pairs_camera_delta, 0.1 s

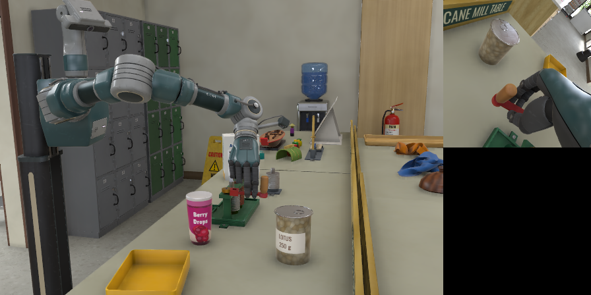R 76 113 1084, 1 99 17, -9 17 -98, 9, tips 15 34 124, 23 58 125, 6 58 125, -10 41 57, -22 41 52. Camera 414, -2 -98 -18

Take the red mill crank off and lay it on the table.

position x=+2 y=+43 z=-24 rotation rx=+0.0 ry=-4.8 rz=-1.3 grip=-9 thumb thumb_x=+2 thumb_y=+18 thumb_z=-7 index index_x=-2 index_y=-10 index_z=-4 middle middle_x=-1 middle_y=-9 middle_z=-4 ring ring_x=+0 ring_y=+0 ring_z=+0 little little_x=+0 little_y=+0 little_z=-1
